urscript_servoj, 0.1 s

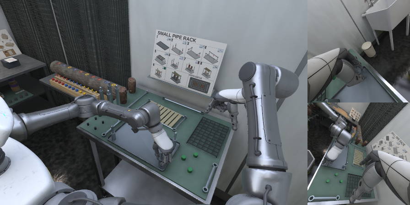R joints 79 85 -40 86 124 -93 -36, 590 -432 320, 3 -1 -100, 39 92 0, 71, tips 9 -10 133, 17 108 136, 6 47 80, -10 43 71. L joints 80 9 -60 94 85 -68 -9, 486 -261 55, -2 0 -100, 25 97 0, 14, tips 16 -35 134, 26 -65 136, 6 -65 135, -11 -47 60. Torso joints 661. Base. Camera 40 -458 745, 70 39 -60, 52 -85 4
servoj([1.3759, 1.4914, -0.6979, 1.4980, 2.1710, -1.6254, -0.6229]) # right
rq_move(80) # right
set_thumb([0.009, -0.010, 0.133]) # right
set_index([0.017, 0.108, 0.136]) # right
set_middle([0.006, 0.047, 0.080]) # right
set_ring([-0.010, 0.043, 0.071]) # right
servoj([1.3878, 0.1616, -1.0483, 1.6352, 1.4866, -1.1824, -0.1647]) # left
rq_move(221) # left
set_thumb([0.016, -0.035, 0.134]) # left
set_index([0.026, -0.065, 0.136]) # left
set_middle([0.006, -0.065, 0.135]) # left
set_ring([-0.011, -0.047, 0.060]) # left
set_torso([0.661])
set_base([0.000, 0.000, 0.0000])

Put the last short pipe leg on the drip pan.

servoj([1.3898, 1.4868, -0.7125, 1.4834, 2.1881, -1.6471, -0.6174]) # right
rq_move(79) # right
set_index([0.017, 0.112, 0.134]) # right
rq_move(254) # left
set_thumb([0.013, -0.047, 0.130]) # left
set_index([0.024, -0.059, 0.134]) # left
set_middle([0.006, -0.060, 0.133]) # left
set_base([0.000, 0.000, -0.0004])
